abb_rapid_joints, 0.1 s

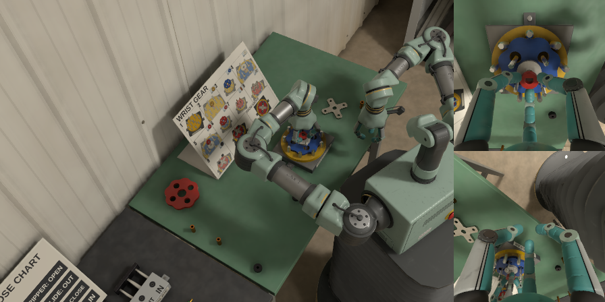R joints 101 32 -84 136 -111 112 127, 320 -111 125, -1 0 -100, -52 86 1, 26, tips 0 -21 147, 18 10 146, -18 10 147. L joints 100 22 -96 100 -114 102 -82, 482 51 89, 1 -3 -100, -62 -78 1, 27, tips 0 23 147, 21 -12 146, -16 -9 145. Torso joints 309. Base. Camera -390 770 1676, 51 -24 -82, -56 -82 -11
T_ROB_R: MoveAbsJ [101.0,32.4,-83.7,136.4,-111.1,111.5,127.1], vmax, fine, tool0;
T_ROB_R: g_MoveTo 25.6;
T_ROB_R: Set_thumb [0.0,-20.8,146.8];
T_ROB_R: Set_index [18.0,10.2,146.4];
T_ROB_R: Set_middle [-18.1,10.4,146.7];
T_ROB_L: MoveAbsJ [100.0,21.7,-95.7,100.3,-113.7,102.1,-82.4], vmax, fine, tool0;
T_ROB_L: g_MoveTo 27.0;
T_ROB_L: Set_thumb [0.0,23.1,146.5];
T_ROB_L: Set_index [20.6,-11.5,146.4];
T_ROB_L: Set_middle [-15.6,-8.5,144.7];
Set_torso [308.6];
Set_base [0.0,0.0,0.0];

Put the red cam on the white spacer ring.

T_ROB_R: g_MoveTo 25.7;
T_ROB_R: Set_thumb [0.0,-21.0,146.9];
T_ROB_R: Set_index [17.8,10.6,146.6];
T_ROB_R: Set_middle [-18.2,11.0,146.9];
T_ROB_L: MoveAbsJ [98.8,21.7,-96.1,100.6,-114.5,101.2,-81.8], vmax, fine, tool0;
T_ROB_L: g_MoveTo 12.2;
T_ROB_L: Set_thumb [0.0,14.5,143.4];
T_ROB_L: Set_index [11.1,-2.5,141.5];
T_ROB_L: Set_middle [-12.8,-6.1,143.4];
Set_base [0.1,-0.1,0.0];
